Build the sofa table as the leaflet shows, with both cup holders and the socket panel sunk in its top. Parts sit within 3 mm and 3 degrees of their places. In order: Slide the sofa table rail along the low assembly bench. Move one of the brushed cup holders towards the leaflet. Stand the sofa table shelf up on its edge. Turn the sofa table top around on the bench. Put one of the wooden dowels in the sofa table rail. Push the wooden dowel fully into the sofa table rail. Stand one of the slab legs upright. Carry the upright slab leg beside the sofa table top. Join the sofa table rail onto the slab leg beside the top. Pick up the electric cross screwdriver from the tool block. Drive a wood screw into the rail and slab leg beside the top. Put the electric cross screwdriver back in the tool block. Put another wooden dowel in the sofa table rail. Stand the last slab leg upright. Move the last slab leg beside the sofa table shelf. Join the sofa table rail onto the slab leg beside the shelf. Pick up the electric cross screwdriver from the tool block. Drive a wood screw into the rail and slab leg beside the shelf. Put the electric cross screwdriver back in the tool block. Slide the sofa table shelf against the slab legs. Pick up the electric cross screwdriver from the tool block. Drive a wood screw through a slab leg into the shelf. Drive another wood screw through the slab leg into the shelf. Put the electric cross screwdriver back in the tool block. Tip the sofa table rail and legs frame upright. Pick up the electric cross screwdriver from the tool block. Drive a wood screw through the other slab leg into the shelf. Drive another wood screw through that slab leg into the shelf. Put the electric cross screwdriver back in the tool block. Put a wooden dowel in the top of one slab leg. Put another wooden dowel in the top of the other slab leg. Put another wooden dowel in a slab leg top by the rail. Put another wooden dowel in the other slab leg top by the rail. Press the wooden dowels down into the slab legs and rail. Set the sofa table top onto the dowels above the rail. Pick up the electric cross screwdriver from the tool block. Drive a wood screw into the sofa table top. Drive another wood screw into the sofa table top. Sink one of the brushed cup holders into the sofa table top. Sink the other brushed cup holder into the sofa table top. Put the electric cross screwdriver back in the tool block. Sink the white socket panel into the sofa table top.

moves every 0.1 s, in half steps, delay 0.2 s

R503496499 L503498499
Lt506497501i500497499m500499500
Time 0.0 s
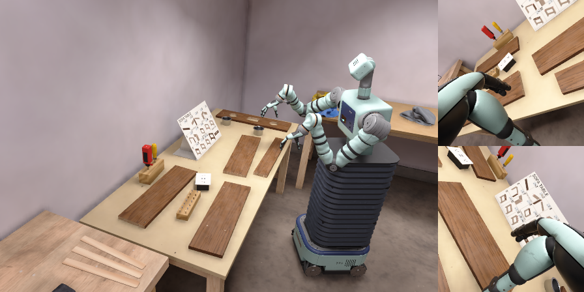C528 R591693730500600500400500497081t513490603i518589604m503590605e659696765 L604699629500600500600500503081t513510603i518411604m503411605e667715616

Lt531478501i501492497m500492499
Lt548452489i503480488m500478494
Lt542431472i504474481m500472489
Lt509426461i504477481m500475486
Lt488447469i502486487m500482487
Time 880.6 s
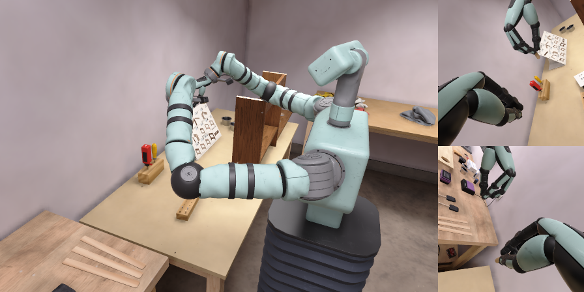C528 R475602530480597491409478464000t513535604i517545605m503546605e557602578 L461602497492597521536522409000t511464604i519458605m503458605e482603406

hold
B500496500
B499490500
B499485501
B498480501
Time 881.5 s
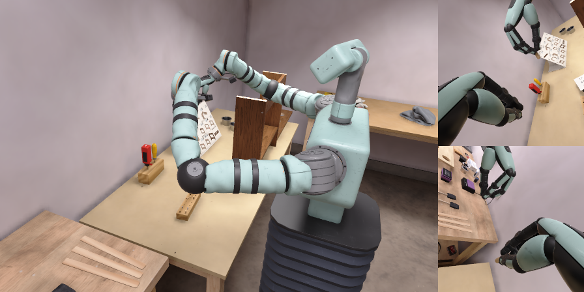C528 R479602537480598491409478464000t513535604i517545605m503546605e561602586 L466602505492597521536523410000t511464604i519458605m503458605e487603414

L506496502 B496456501
B496451501
B496447501
B495444502
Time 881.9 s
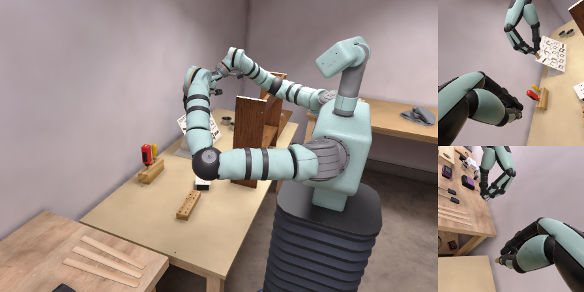C528 R487602553480598491410478464000t513535604i517545605m503546605e569602602 L474602520492597521536523410000t511464604i519458605m503458605e495603429

Li499502499 B495441502
B495437501
Lt501496499 B494435501
B494433502
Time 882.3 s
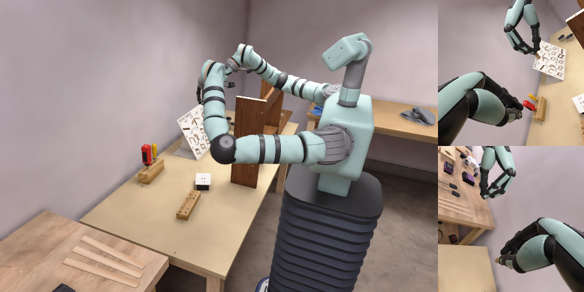C528 R498602575480598491410478463000t513535604i517545605m503546605e580602624 L485602542491597521537523410000t511464604i518458605m503458605e507603451

B494431502
B494430502
B494429502
B494428501
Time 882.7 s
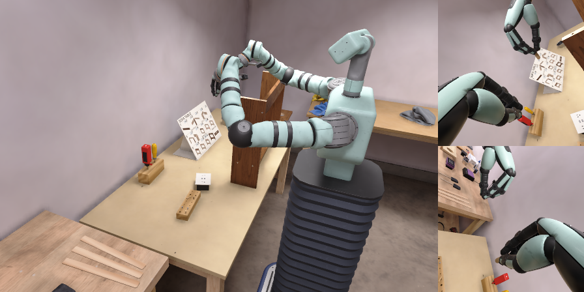C528 R512602601480598491410478463000t513535604i517545605m503546605e593602650 L499602568491597521537523410000t511464604i518458605m503458605e521603477

B494428501
B494429502
B494430502
B494431502
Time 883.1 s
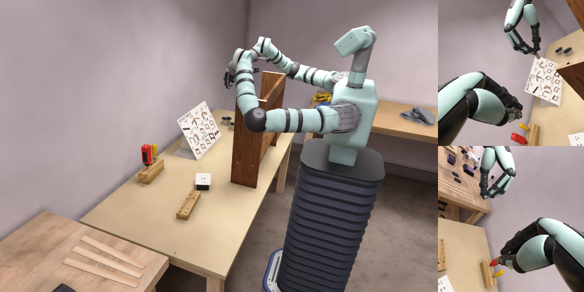C528 R527602630480597490410478462000t513535604i517545605m503546605e608602679 L514602597491597521538522410000t511464604i518458605m503458605e536603505

B494432502
B495434501
B495437501
B495440501
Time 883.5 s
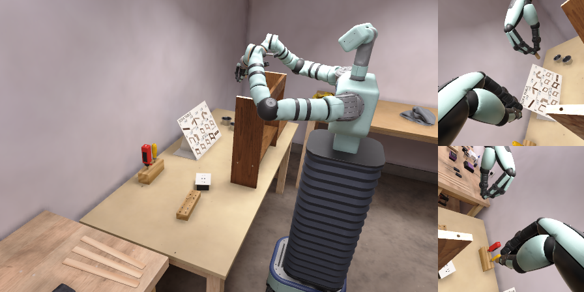C528 R539602654480597490410478462000t513535604i517545605m503546605e621602707 L526602621491597521538522410000t511464604i518458605m503458605e551603533

Li500502499 B495442501
B495446502
B496450502
B496454501
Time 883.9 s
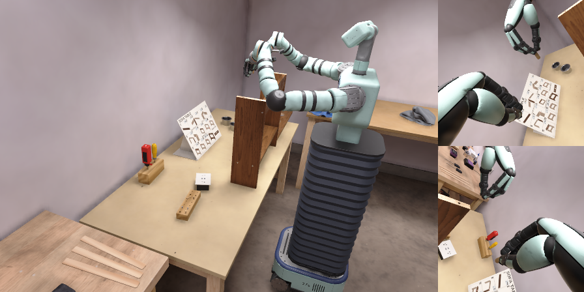C528 R552602681480597490410478461000t513535604i517545605m503546605e633602731 L540602648491597520539522410000t511464604i518458605m503458605e563603557

B496458501
B497463501
B498468501
B498473500
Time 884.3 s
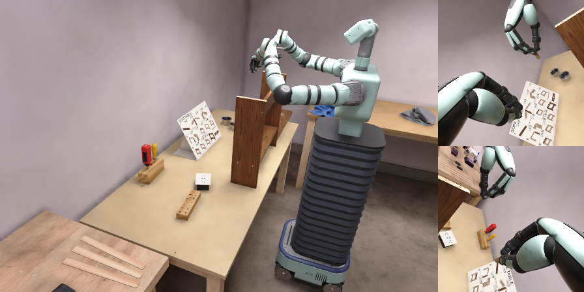C528 R562602700480597490411478461000t513535604i517545605m503546605e642602750 L550602667491597520539522411000t511464604i518458605m503458605e573603575

B498478500
B498483501
B499489501
B499494500
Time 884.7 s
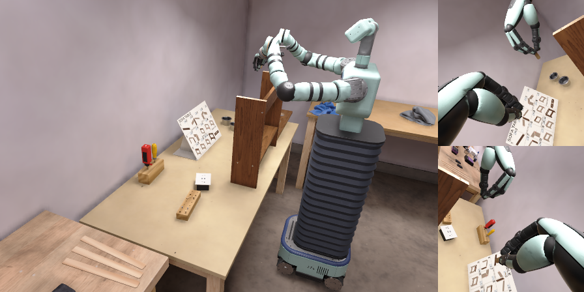C528 R567602711480597490411478461000t513535604i517545605m503546605e647602761 L555602678491597520539522411000t511464604i518458605m503458605e578604586

hold
hold
hold
hold
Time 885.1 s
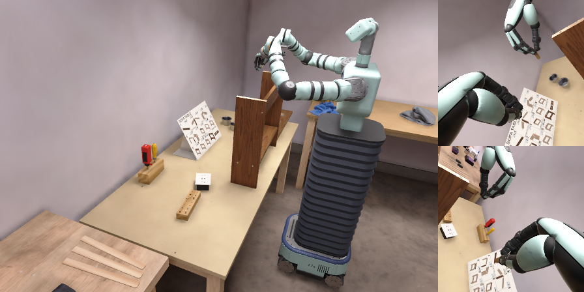C528 R569602714480597490411478461000t513535604i517545605m503546605e648602764 L556602680491597520539522411000t511464604i518458605m503458605e580604589

hold
hold
hold
hold
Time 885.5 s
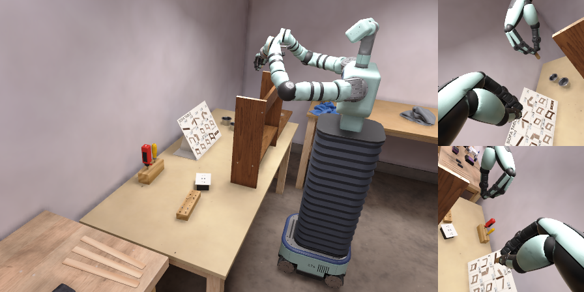C528 R568602713480598490411478461000t513535604i517545605m503546605e648602764 L556602680491597521539523411000t511464604i518458605m503458605e580603589

hold
R506498508 L504498508
R510500520501500498500 L508500520
R516502537503500497500 L516502537
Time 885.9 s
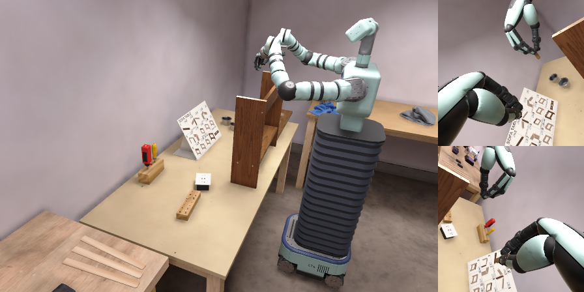C528 R568602713480597490411478461000t513535604i517545605m503546605e648602764 L556602680491597521539522411000t511464604i518458605m503458605e580603589

R522504555503500497500 L521502553
R529508572504500495500 L526504569
R532510584504500493500 L528506583
R534510591504500493500 L531506588
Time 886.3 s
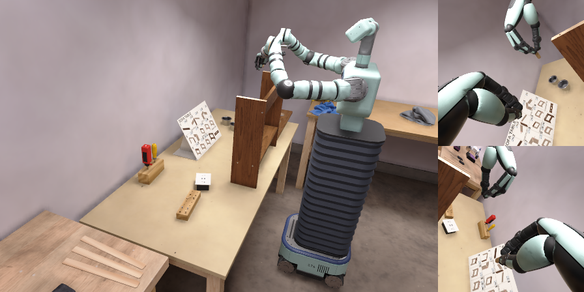C528 R571603721482598492410480460000t513535604i517545605m503546605e653602768 L558603688491597520539522411000t511464604i518458605m503458605e580603596

R534510591506500494500 L532506588
R534510591506500494500 L531506588
R533512586506500494500 L530508583
R529514572504502493500e530510512 L527510574
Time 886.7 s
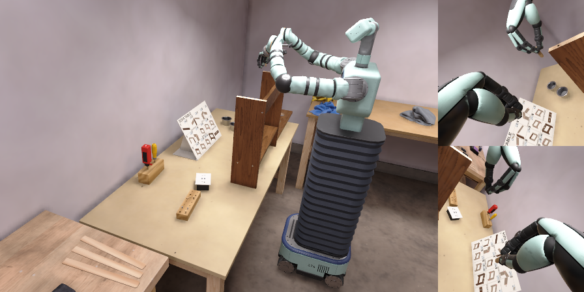C528 R578606742486599495410486460000t513535604i517545605m503546605e664603774 L565605707491598520539522411000t511464604i518458605m503458605e581601612

R523518558504502493500 L521512559
R516520543 L514516540
R510522526503500497500 L511518525
R507522511 L507516511
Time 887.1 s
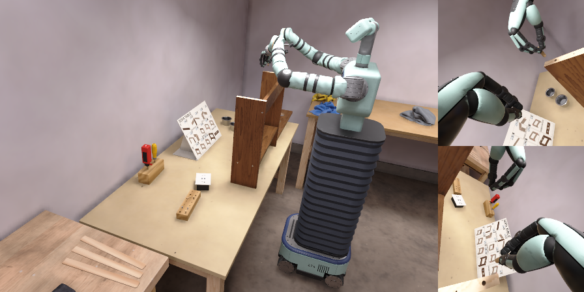C528 R585610759491600498409491460000t513535604i517545605m503546605e671604778 L570608725491598520539522411000t511464604i518458605m503458605e586599627

R504518501 L502514501
R501512496 L503510497t501497498
R501508496 L503506497
L501502496t501497499
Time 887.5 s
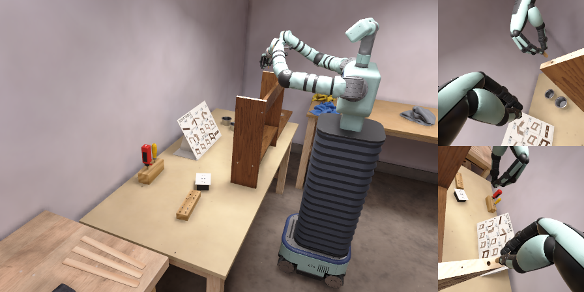C528 R586615764492600499409493460000t513535604i517545605m503546605e674607778 L571612729491597520539522411000t511464604i518458605m503458605e587601630

hold
hold
hold
hold
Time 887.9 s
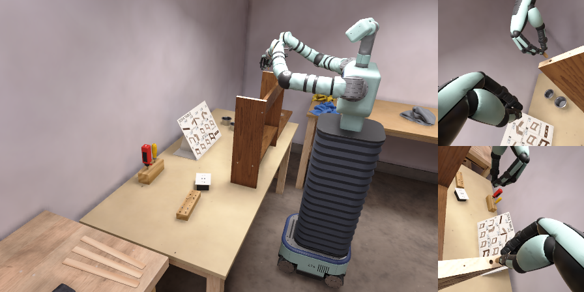C528 R586617764493600499409493460000t513535604i517545605m503546605e674608778 L571613729491597520539522411000t511464604i518458605m503458605e587602630

hold
R502496492
L502496494
R502496494
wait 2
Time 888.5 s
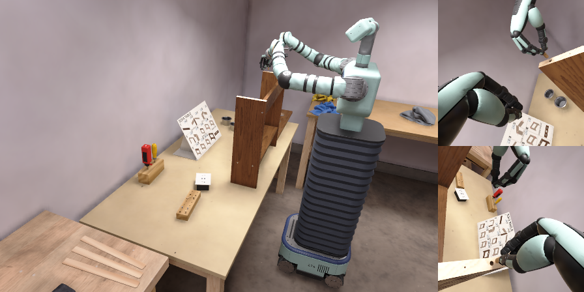C528 R586617763493600499409493460000t513535604i517545605m503546605e674607778 L571613729491597520539522411000t511464604i518458605m503458605e587602630

R501500496
R501504496
R501508498
R501510498
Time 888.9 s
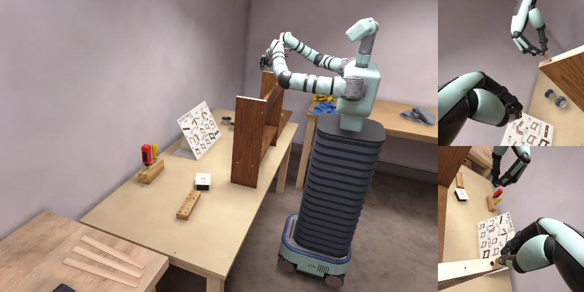C528 R586617763493600499409493460000t513535604i517545605m503546605e674608778 L571613729491597520539522411000t511464604i518458605m503458605e587602630

R503506497
R503502497
hold
R501498496
